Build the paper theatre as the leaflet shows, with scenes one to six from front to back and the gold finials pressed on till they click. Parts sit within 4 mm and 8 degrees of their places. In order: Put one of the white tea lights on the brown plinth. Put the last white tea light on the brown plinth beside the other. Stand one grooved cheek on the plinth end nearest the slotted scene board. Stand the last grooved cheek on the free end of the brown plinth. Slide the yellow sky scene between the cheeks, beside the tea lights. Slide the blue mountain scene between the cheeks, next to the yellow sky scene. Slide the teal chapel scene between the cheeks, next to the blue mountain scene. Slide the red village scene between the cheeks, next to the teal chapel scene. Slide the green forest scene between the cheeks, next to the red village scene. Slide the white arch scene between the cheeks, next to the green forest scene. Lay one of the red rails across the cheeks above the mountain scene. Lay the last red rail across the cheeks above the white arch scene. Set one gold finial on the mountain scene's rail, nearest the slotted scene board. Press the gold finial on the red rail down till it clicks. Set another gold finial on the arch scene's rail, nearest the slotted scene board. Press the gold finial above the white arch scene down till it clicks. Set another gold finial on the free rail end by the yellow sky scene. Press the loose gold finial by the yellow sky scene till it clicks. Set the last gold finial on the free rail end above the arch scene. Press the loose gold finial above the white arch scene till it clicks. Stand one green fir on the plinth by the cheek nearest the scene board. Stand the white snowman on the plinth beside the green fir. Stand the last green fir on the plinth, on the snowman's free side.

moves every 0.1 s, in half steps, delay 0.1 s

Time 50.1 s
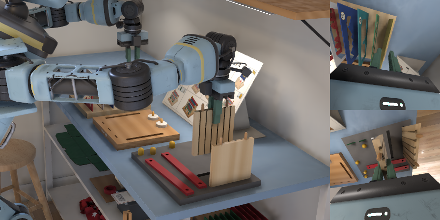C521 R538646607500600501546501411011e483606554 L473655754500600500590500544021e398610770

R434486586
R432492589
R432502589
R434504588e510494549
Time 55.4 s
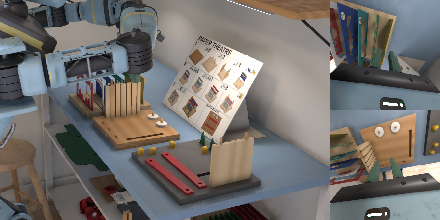C521 R481645682500600501543501410030e482601607 L473655754500600500590500544021e398610770

R564496412498498500500e518498417
R566496412
R566494412
R566494412
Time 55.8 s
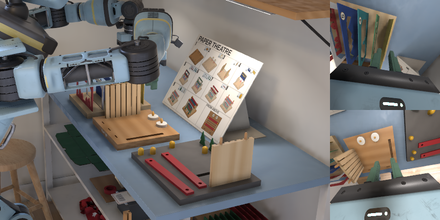C521 R495644662500600501544501410030e487602588 L473655754500600500590500544021e398611770

R566496412
R566496412e495498426
R564496412
R564496412500498498500
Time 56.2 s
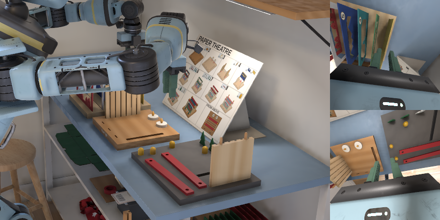C521 R509642643500600501544501410030e487603572 L473655754500600500590500544021e398611770

R566498412
R566496410
R566496410
R566496412e490496463
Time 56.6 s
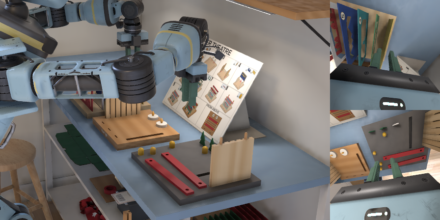C521 R523642623500600501545501411030e485604559 L473655754500600500590500544021e398610770

R566496412498498500500e490492471
R564494412
R564496412
R566502412
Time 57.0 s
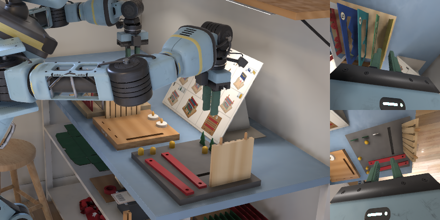C521 R538641603500600501546501411030e483603553 L473655754500600500590500544021e398611770

R563512416
R551530434
R535544454
R517540476
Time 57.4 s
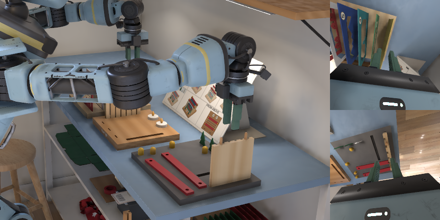C521 R550645587500600501546501411030e482605552 L473655754500600500590500544021e398610770

R505524493
R500512502e500498498
R500504502
hold
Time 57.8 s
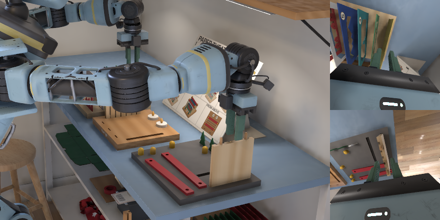C521 R551650585500600501546501411030e483607551 L473655754500600500590500544021e398611770

hold
hold
R500516500500500500494
R498534500
